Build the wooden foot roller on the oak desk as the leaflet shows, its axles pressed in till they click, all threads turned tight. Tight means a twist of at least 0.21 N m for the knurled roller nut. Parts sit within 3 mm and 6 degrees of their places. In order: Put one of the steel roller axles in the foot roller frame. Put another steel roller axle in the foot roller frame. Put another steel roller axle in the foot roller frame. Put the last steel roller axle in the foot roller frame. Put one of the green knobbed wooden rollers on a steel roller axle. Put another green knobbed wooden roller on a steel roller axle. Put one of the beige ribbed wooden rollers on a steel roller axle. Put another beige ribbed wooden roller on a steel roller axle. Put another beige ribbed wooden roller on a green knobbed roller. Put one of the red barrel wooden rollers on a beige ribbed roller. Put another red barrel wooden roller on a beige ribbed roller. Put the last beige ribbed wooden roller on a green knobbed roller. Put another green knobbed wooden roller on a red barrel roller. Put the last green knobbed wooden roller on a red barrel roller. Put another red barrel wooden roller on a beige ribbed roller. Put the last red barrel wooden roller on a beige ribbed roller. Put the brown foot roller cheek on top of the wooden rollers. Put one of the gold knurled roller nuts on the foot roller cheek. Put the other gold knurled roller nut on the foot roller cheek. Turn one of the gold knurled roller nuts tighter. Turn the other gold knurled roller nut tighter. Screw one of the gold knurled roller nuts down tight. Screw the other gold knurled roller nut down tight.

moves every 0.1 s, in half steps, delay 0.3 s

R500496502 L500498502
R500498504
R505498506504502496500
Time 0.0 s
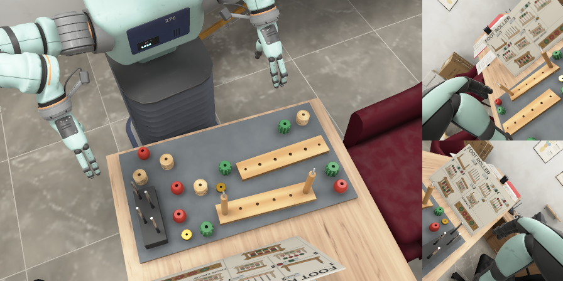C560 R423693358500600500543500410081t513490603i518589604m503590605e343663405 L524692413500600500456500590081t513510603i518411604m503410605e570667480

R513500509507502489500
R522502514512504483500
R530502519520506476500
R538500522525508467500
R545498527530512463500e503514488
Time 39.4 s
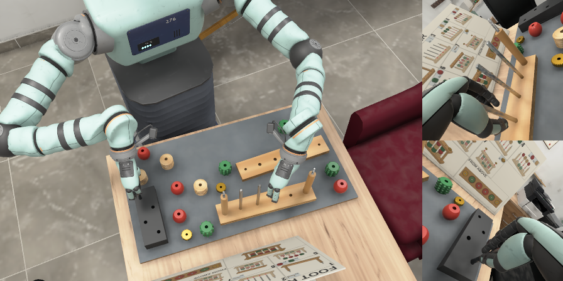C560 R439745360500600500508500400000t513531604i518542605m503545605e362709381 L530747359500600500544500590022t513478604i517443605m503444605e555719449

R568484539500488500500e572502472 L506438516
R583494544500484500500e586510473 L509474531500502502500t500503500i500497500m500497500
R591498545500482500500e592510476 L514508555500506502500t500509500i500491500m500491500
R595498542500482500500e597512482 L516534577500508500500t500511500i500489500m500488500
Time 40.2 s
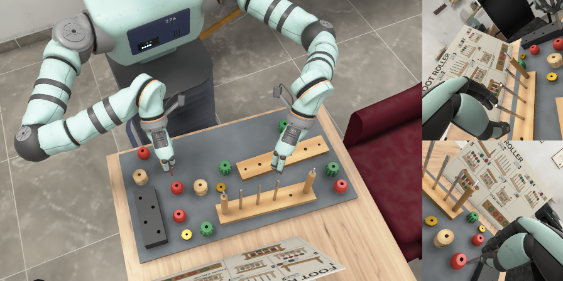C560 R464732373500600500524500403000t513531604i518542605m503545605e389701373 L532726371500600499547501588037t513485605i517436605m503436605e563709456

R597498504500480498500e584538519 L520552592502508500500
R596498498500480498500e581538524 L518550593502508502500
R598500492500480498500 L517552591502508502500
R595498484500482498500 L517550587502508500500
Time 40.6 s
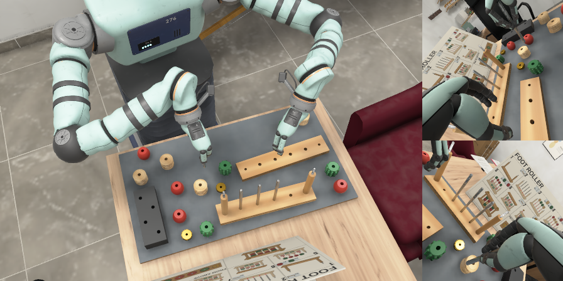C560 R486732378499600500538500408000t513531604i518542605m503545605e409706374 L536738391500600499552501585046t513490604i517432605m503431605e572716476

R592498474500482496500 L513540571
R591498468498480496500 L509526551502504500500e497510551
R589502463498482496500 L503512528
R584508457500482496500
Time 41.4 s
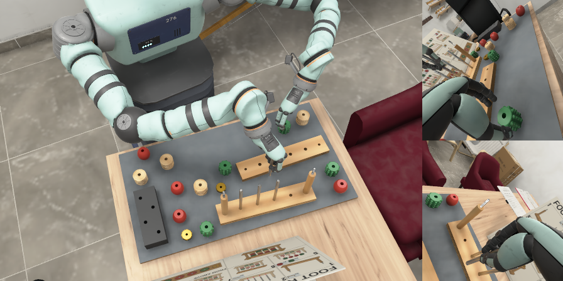C560 R529734369499600501563502423000t513531604i518542605m503545605e442708388 L542753418500600500558500581046t513490604i517432605m503431605e574721505

R512514485498496498500
hold
R494498497 L496498500
hold
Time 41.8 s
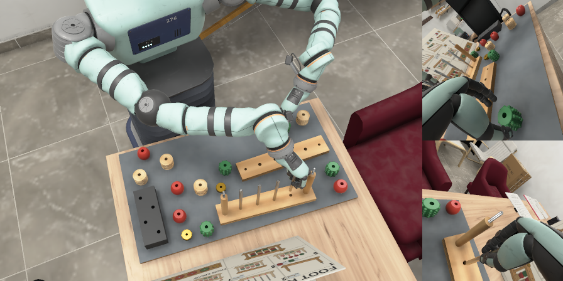C560 R542743362499600501569501428000t513531604i518542605m503545605e454704399 L542753417499600500558500581046t513490604i517432605m503431605e574721505

hold
hold
R492496503
R490496503 L496496500
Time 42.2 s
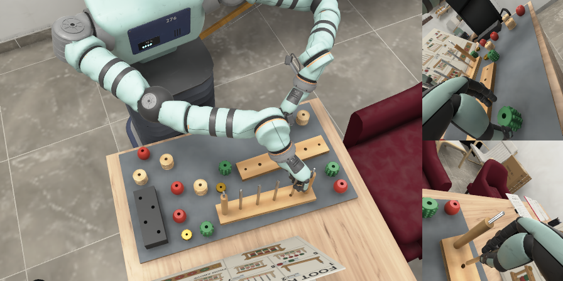C560 R542744361500600500570500428000t513531604i518542605m503545605e454704399 L542753417499600500558500581046t513490604i517432605m503431605e574721505

hold
hold
R494496503
hold
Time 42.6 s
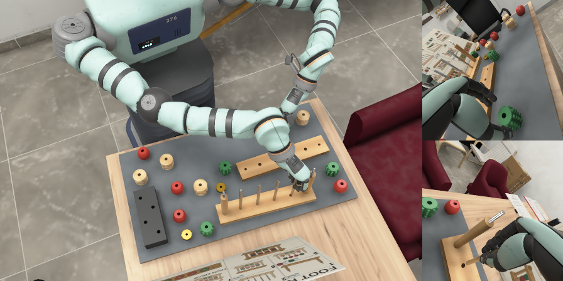C560 R542744361500600500570500428000t513531604i518542605m503545605e453705398 L542753417499600500558500581046t513490604i517432605m503431605e574721505

R494496505
R495502513
R495508515
R495506509t501504499m500496499
R496504500
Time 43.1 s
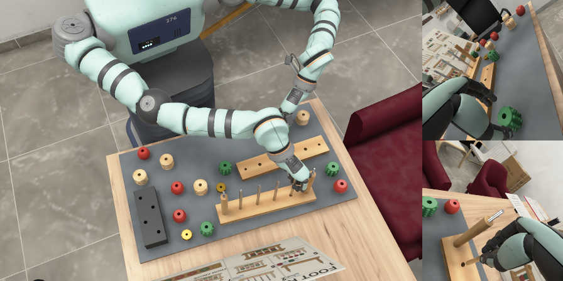C560 R542744361500600500570500428000t513531604i518542605m503545605e453705398 L542753417499600500558500581046t513490604i517432605m503431605e574721505

R497508494
R498510496t499504499i499497499m500498499
R496510500
R494510503
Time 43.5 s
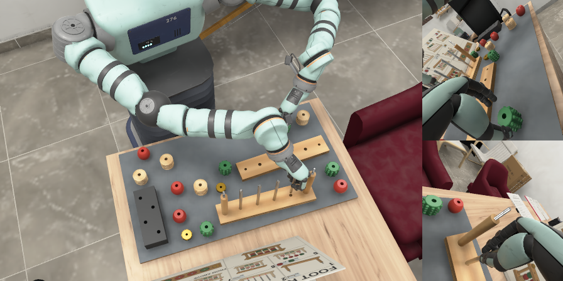C560 R542746363500600500570500428000t514531605i518542605m503544606e453707398 L542753417499600500558500581046t513490604i517432605m503431605e574721505

hold
hold
R496488502
R494476501 L498498500
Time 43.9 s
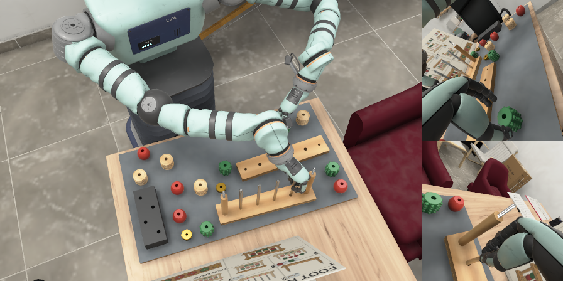C560 R542748362500600500570500428000t514532605i517541605m503544605e453707399 L542753418499600500558500581046t513490604i517432605m503431605e574721505

R494476499
R492484497
hold
hold
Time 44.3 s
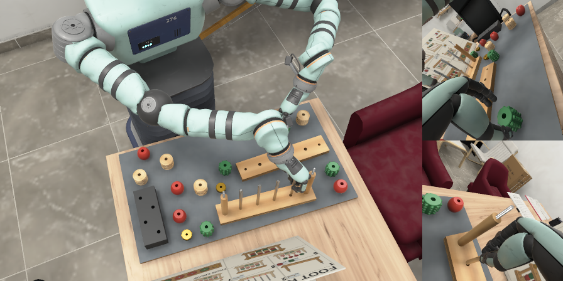C560 R542746362500600500570500428000t514532605i517541605m503544606e453707398 L542754417499600500558500581046t513490604i517432605m503431605e574721505

hold
R497506506
R497514506
R498516502
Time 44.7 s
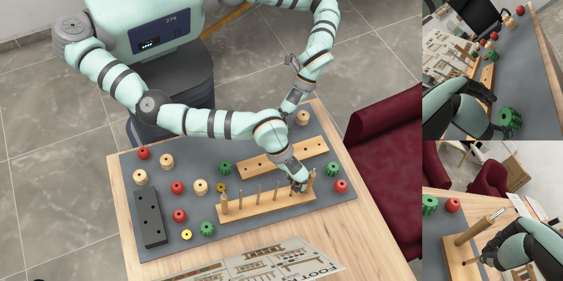C560 R541745361500600500570500428000t514532605i517541605m503544606e453706398 L542753417499600500558500581046t513490604i517432605m503431605e574721505

R498512498
R496508500
R496506504500500498500
hold
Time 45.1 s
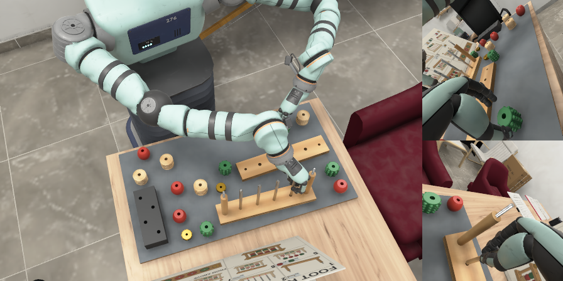C560 R542748362500600500570500428000t514532605i517541605m503544606e453707399 L542754417499600500558500581046t513490604i517432605m503431605e574721505

hold
hold
R495500507t500502499i500499500m500499499 L496516500
R495504507t500501500i500499500m500499500 L496536498t500496500i500503500m501503500
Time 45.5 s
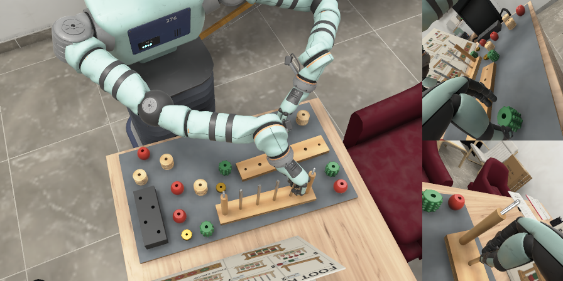C560 R542750362500600500570500428000t514532605i517541605m503544606e453708399 L542754417499600500558500581046t513490604i517432605m503431605e574721505

R494508505t500499500i500501500m500501500 L498538498t500490500i500509500m501508500
R496512502t500498500i500502500m500502500 L498530500t500487500i500512500m500512500
R496510502t500498500i500503500m500503500 L498516500t500489500i500511500m500512500
R494506503t500497500i500504500m500503500 L498506500t500497499i500500499m500499499
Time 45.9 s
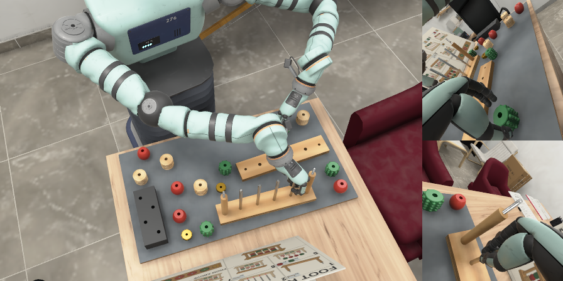C560 R542751362500600500570500428000t514531605i517541605m503544605e453709399 L541758417499600500558500581045t513489604i517432605m503432605e574723505

Rt500492500i500512500m500509500 L498502502500500498500t501492498i500502499m500499499
Rt499492500i500513501m500510500 Lt501486496i500505498m500500498
Rt499495500m501507500 Lt501488497m500502499
R496504500 Lt501487497i499509498m500506499
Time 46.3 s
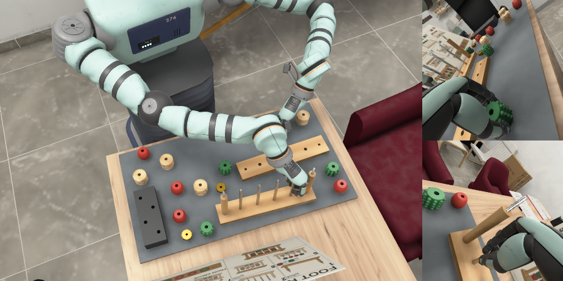C560 R542752362500600500570500428004t514529605i517543605m503547606e453709400 L541762417499600500558500581032t512484605i518440606m503439606e573726505

hold
R496504502
Lm501505499
hold
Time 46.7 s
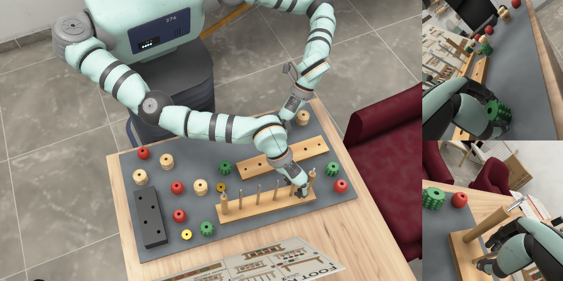C560 R542752362500600500570500428022t513522605i517555606m503556605e454709400 L541763417500600500558500581031t512481604i518439605m503438605e573726505

R494490503
R494462503
R496430500
R496404500
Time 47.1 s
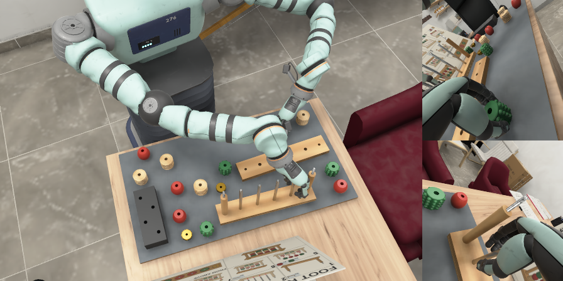C560 R542752362500600500570500428022t513521605i517556606m504556606e454709400 L541763417500600500558500581030t513481604i518439605m503438605e573726505

R494394501500502500500
R494394501
R491412495500502500500 L497488494
R486442483500504500500 L494470484
